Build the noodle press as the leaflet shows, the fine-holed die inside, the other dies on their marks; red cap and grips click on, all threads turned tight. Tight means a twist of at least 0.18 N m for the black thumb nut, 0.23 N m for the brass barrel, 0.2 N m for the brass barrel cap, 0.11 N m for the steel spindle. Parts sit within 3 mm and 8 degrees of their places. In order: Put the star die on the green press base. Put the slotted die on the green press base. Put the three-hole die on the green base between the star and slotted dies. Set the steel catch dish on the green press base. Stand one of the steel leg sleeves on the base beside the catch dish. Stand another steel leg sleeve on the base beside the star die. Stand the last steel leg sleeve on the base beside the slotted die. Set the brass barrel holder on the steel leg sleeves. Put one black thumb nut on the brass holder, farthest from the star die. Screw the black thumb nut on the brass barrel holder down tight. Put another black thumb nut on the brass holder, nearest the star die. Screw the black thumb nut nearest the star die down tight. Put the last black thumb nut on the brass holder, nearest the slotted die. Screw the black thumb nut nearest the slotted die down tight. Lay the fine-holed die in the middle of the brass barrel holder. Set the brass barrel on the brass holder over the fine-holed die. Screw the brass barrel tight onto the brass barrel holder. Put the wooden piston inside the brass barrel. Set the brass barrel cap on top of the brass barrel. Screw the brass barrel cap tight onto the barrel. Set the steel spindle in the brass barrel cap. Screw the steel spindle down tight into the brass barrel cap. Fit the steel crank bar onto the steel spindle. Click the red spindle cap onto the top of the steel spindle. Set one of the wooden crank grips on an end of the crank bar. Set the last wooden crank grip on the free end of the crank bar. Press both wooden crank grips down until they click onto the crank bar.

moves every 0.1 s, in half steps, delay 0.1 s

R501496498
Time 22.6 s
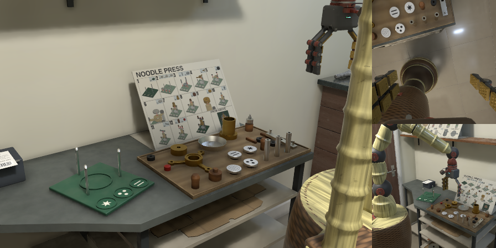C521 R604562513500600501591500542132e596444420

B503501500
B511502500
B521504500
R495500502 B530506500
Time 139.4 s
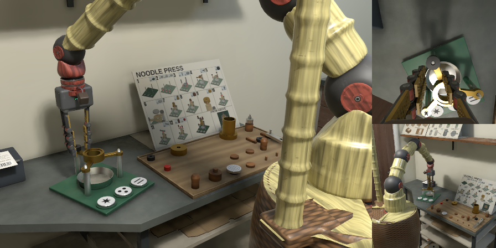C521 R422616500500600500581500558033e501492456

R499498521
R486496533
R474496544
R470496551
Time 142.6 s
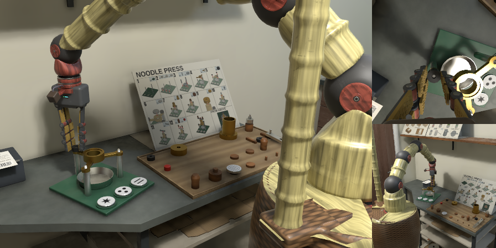C521 R418617505499600500594500466026e499496459

R504494499500626500500
R504494499500600500500
R503494499500552500500
hold
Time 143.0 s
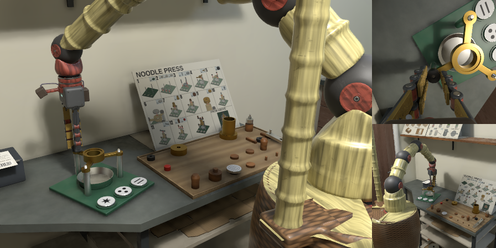C521 R418617505499600499549500413026e499496459

hold
R504496499500540500500
R504496501500572500500
R504496499500560500500
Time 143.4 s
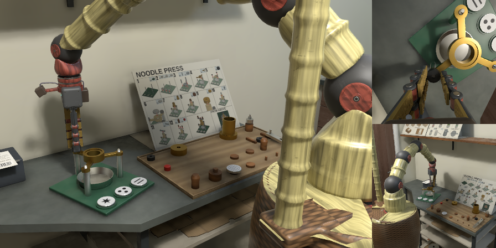C521 R418616505499600499528500404025e499496459

R506496500501526498500
R507496498501508498500
hold
hold
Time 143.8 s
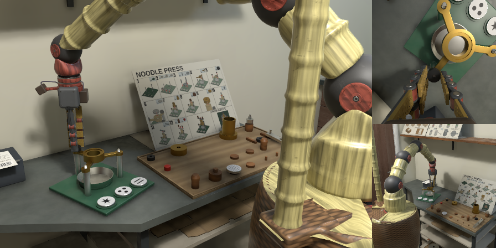C521 R418616506499600499511500401025e499496459

R507496498500502500521
hold
hold
R506496500501502498500
hold
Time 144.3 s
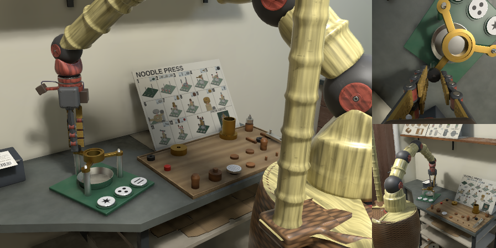C521 R418616505498600499510500401027e499496459

hold
hold
hold
R503492497
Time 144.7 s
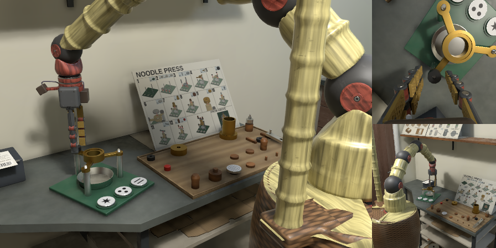C521 R418617506499600500510500400046e499496459

R507470498500490500500
R514448503500478500500
R542444519499458502500
R579460536499440502500
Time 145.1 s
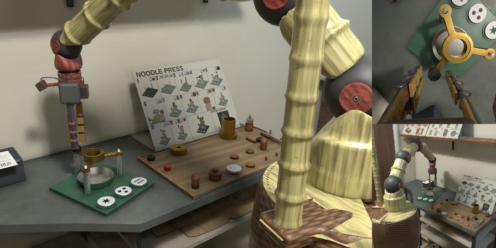C521 R419612506499600500517500401046e501493459

R611482551500426500500
R626496558498416499500
R632508560499412497500
R631508562500410500500
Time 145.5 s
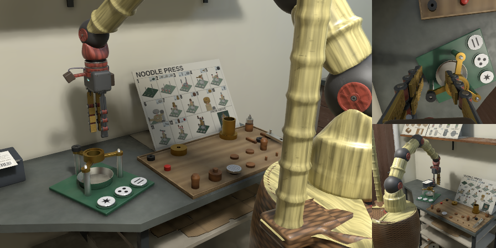C521 R439608515499600499561500421046e512483462

R632510558500410500500
R634510559500410500500
R634510559501410498500
R632510560501410498500
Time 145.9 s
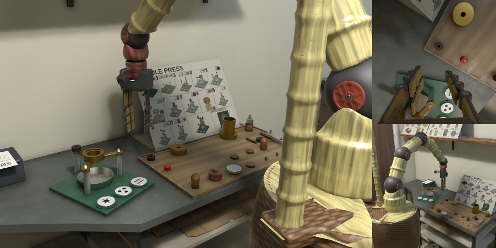C521 R465610528499600499596501473046e526478468

R632510560501410498500
R631510562500410500500
R632512560500410500500
R632512560502410501500
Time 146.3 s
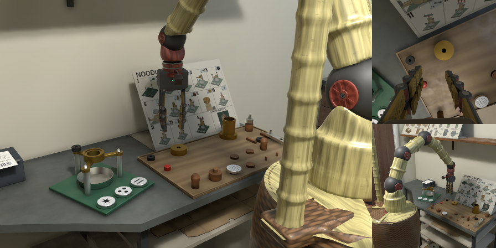C521 R492613541500600499593501536046e538476475

R632510560503410499500
R631508562503412499500
R631510562503412499500
R631512562500410500500
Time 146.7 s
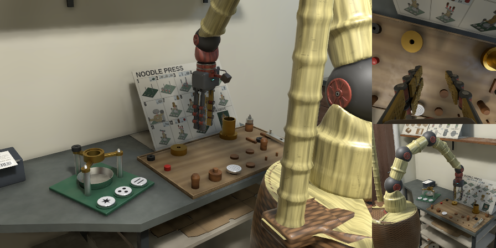C521 R519616553500600500554500584046e551476482

R631512562500410500500
R629512562502412501500
R621512559503416499500
R613510554503420499500
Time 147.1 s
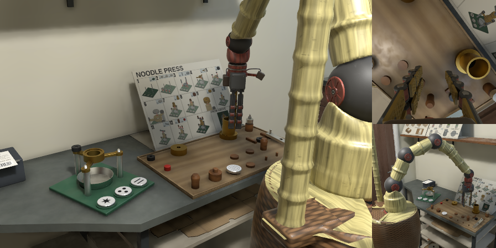C521 R546619566499600500495500600046e564480489

R596510546503432499500
R579512536503446499500
R551514524503464499500
R529516514501478498500
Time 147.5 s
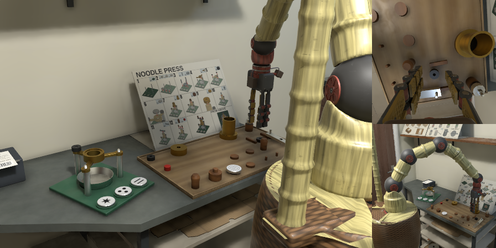C521 R567622576499600500448499586046e574485495

R511508506501490498500
hold
hold
hold
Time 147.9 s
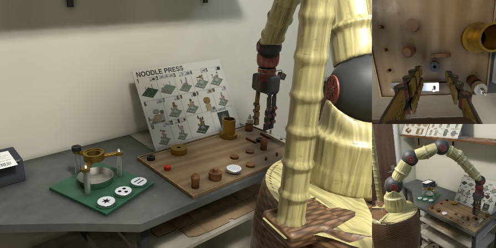C521 R571625578500600500440500580046e576487498

hold
R499498497
R497498497
R494500498
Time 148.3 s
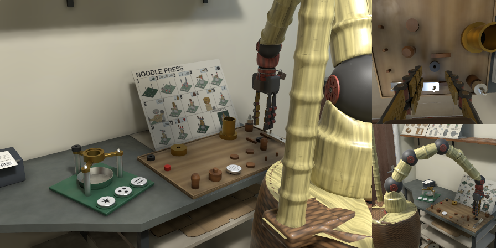C521 R571625578500600500440500580046e576487498

hold
R497498497
hold
hold
R499518497
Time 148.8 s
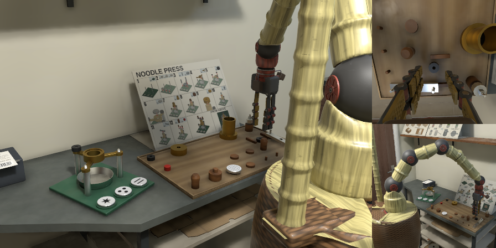C521 R571625578500600500440500580046e576487498

R499542497
R499556496
R498548499
R499534497
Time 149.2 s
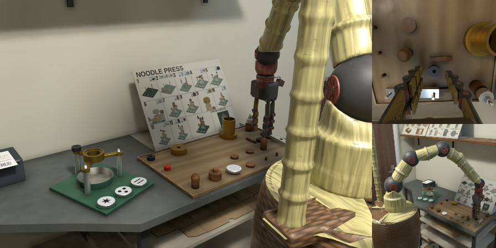C521 R570633578500600500440500580046e575492501

R499522496
R499508496
hold
hold
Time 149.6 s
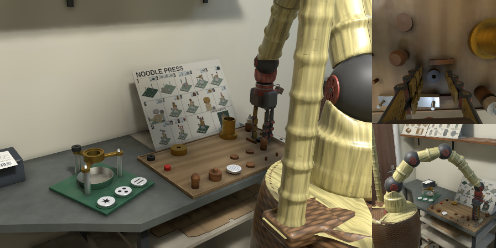C521 R570639578500600500440500580046e575495502

hold
hold
hold
R501496498
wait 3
R499496497500500500460
R499496497500500500460
R499496497500500500460
hold
R499496497502500501460
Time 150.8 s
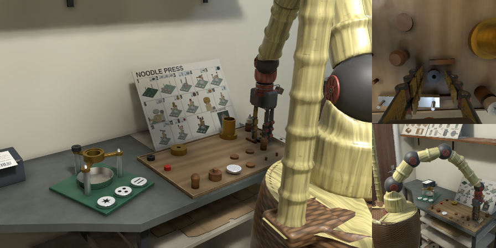C521 R570639578500600500440500580041e575496503

R499496497502500501462
hold
R501496498
hold
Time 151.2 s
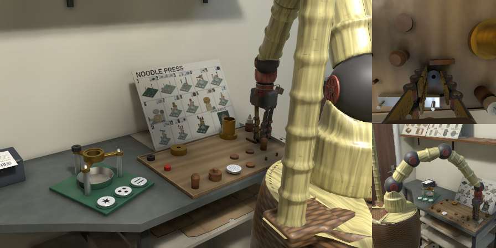C521 R570639578500600501440499580026e575495502

hold
hold
hold
R490474492500494500500
R479454482500488500500
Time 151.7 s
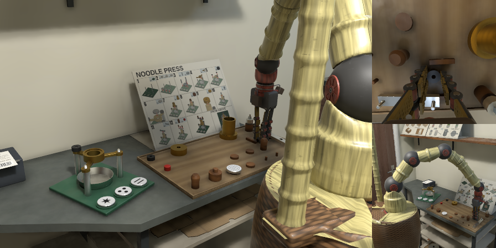C521 R570639578500600501440499580025e576495502

R448444461501482498500
R420454437500478500500
R398464422498476499500
R391472418498474499500
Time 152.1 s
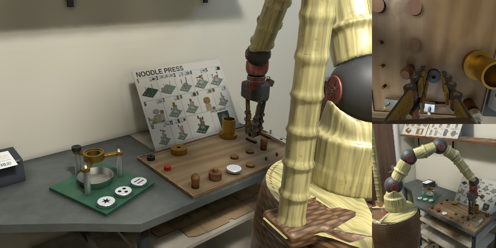C521 R558629569500600502430499571025e570487495

R389476417498474499500
R390476415499472502500
R390476415499472502500
R390476415497472501500
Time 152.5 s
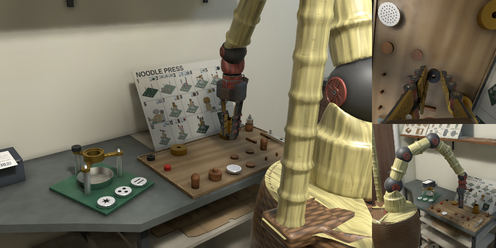C521 R535625552501600502417500556025e559479485

R390478415497474501500
R389478417497474501500
R389478417499474504500
R391476418499472504500
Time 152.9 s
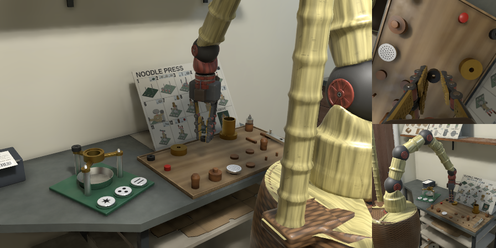C521 R512621535501600502408500540025e548473474

R391476418497472501500
R391476418497472501500
R391476418497474501500
R391478418499474502500
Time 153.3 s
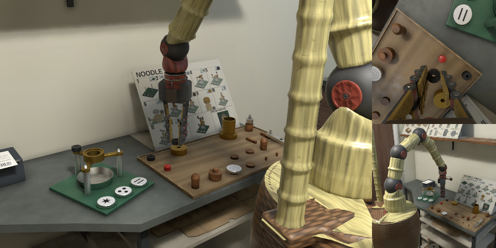C521 R489616518501600501402500521025e537471464

R389476417499472502500
R389476417497472501500
R388476419497474503500
R391478418497474501500
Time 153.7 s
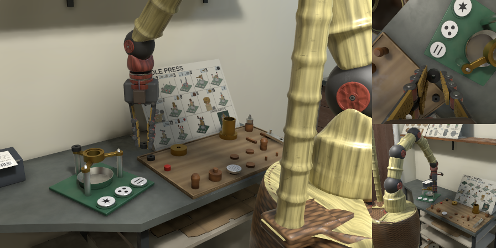C521 R466612501501600501400501502025e528470455

R392478420499472502500
R396480422499474502500
R408486430499478504500
R421492441499482504500
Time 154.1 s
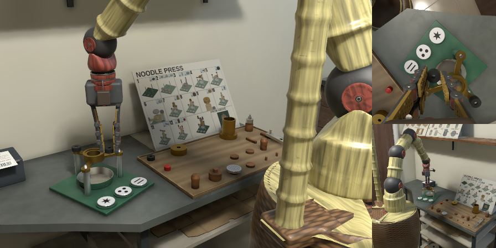C521 R444609485500600501401501484025e517473447

R441500456497484501500
R458510469497488501500
R478518484499492502500
R494520494
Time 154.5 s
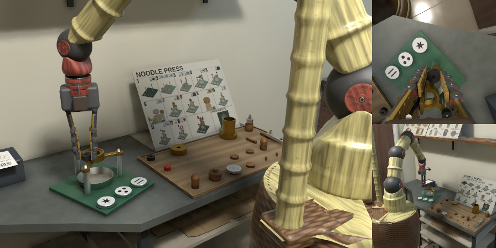C521 R432610477500600500403500474025e510477443

R503512497
R504502499
hold
hold
